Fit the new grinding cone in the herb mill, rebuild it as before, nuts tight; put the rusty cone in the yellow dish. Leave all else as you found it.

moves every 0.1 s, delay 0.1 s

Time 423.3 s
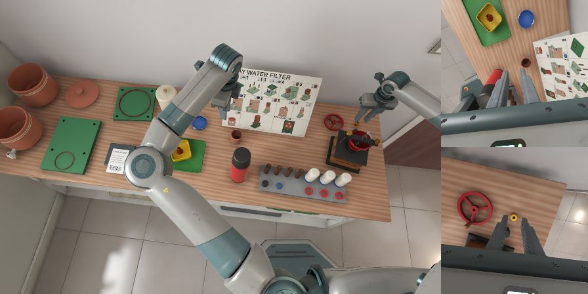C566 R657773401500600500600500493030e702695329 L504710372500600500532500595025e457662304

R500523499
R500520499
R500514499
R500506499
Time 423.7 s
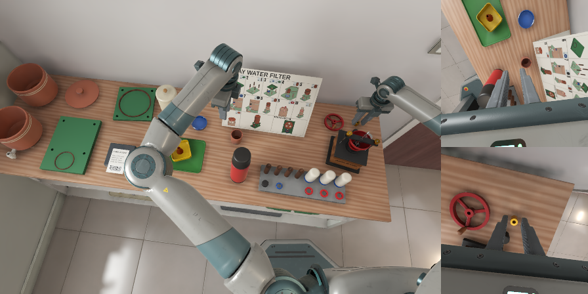C566 R657780401500600500600500493030e701699329 L504711372500600500532500595025e457662304

hold
hold
R500499499500500500470
hold
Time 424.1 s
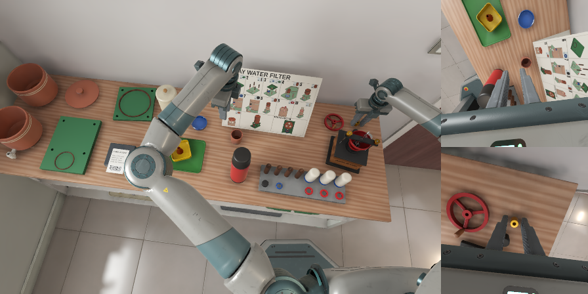C566 R657782401500600500600500493026e701700329 L504710372500600500532500595025e457662304

hold
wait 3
R501490499
R501479499
R501458499
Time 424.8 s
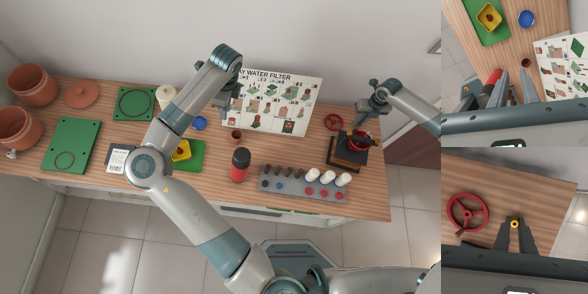C566 R657780401500600500600500493016e702699329 L504711372500600500532500595025e457662304

R500441499500499500500e504468504
R500426499500495500500
R500418498499489500500
R498415494499476500500
